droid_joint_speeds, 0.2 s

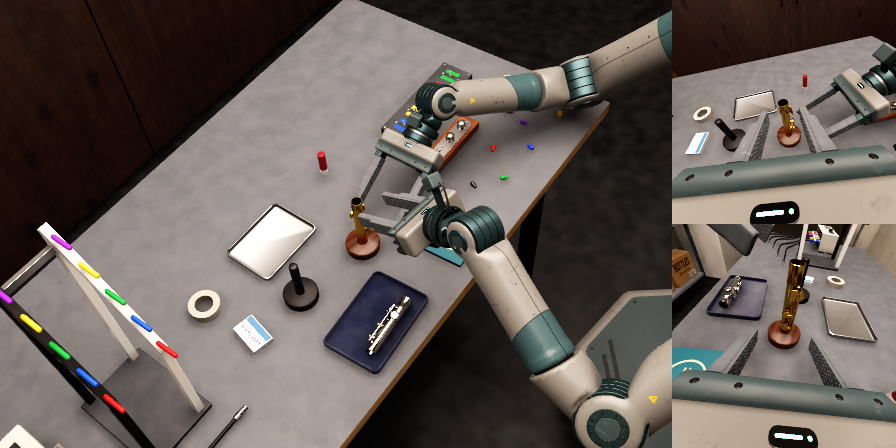R joints 29 24 -23 90 -115 57 -36, 736 -115 49, 52 70 -50, 80 -59 0, 89. L joints 47 22 -49 105 -142 58 16, 727 -35 172, 62 -61 -50, -70 -72 0, 52. Torso joints 718. Camera 657 840 1309, 10 -59 -80, -99 -2 -11

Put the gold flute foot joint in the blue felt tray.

[0.08, -0.15, -0.08, -0.25, -0.05, -0.10, -0.11, 0.32, 0.01, -0.09, -0.03, -0.17, -0.04, -0.09, -0.06, 0.62, 0.000]
